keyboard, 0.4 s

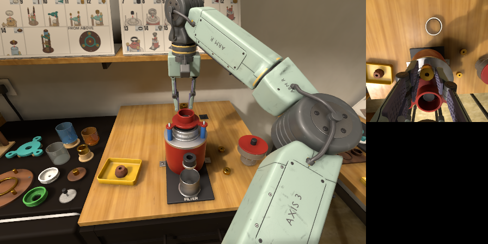R 3 267 484, 0 100 0, 100 0 2, 29. Base. Head -1 35. Camera 475, 0 57 82, 100 0 0

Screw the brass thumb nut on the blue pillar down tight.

> e19 x15
